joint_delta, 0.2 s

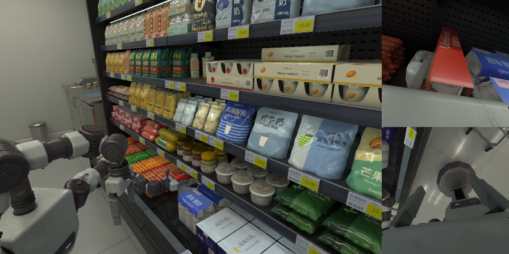R joints 161 -4 -117 89 -51 71 -167, 372 64 431, 0 0 -100, 0 -100 0, 104. L joints 62 95 -111 102 45 -50 -92, 450 719 158, 70 70 -13, 71 -71 0, 46. Torso joints 313. Camera 715 -546 929, -16 94 -31, 99 16 -4

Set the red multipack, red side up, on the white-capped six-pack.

R500501501501500499500500 L501482505469484490519491
